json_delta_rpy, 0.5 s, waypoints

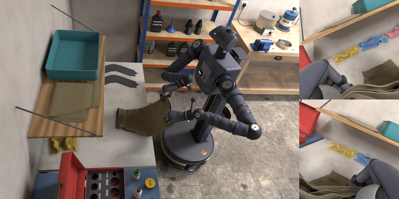R 443 96 1012, 37 26 -89, 93 -13 35, 0, tips 16 38 125, 21 51 126, 4 48 126, -12 47 122, -28 49 110. L 472 251 1011, 27 -36 -89, -92 17 -34, 0, tips 15 -35 125, 21 -51 126, 2 -49 126, -12 -47 122, -28 -49 110. Base. Camera 1001 1087 2204, -28 -62 -73, -95 28 13

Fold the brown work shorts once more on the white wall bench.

{"right": {"position": {"x": 0.1, "y": 0.4, "z": 15.4}, "rotation": {"roll": -0.1, "pitch": 0.1, "yaw": 0.0}, "thumb": {"thumb_x": 4.7, "thumb_y": 37.4, "thumb_z": -19.8}, "index": {"index_x": -2.8, "index_y": -22.7, "index_z": -11.3}, "middle": {"middle_x": 1.4, "middle_y": -10.7, "middle_z": -6.2}, "ring": {"ring_x": 0.0, "ring_y": 0.5, "ring_z": 0.0}, "little": {"little_x": 0.1, "little_y": 0.8, "little_z": 0.0}}, "left": {"position": {"x": 0.0, "y": 0.3, "z": 15.5}, "rotation": {"roll": 0.0, "pitch": 0.1, "yaw": 0.0}, "thumb": {"thumb_x": 5.6, "thumb_y": -39.6, "thumb_z": -19.7}, "index": {"index_x": -2.1, "index_y": 22.3, "index_z": -11.0}, "middle": {"middle_x": 4.0, "middle_y": 12.2, "middle_z": -6.7}, "ring": {"ring_x": 0.0, "ring_y": -0.7, "ring_z": 0.0}, "little": {"little_x": 0.5, "little_y": -0.6, "little_z": -0.1}}, "base": {"forward": -0.1, "left": 0.0, "turn_left": 0.0}}
